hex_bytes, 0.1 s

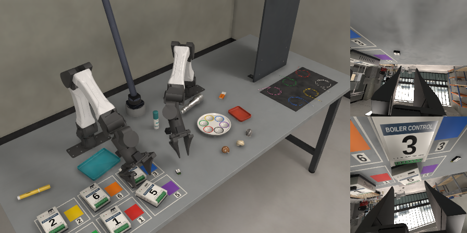R -143 990 857, 51 77 -39, 66 -7 75, 75. L 18 1000 995, 28 70 -66, 94 -7 32, 34. Camera 1060, -1 63 78, 100 2 0

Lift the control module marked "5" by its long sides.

80F7F47FD7F07F57E701B7EB78C83D8008008008AC
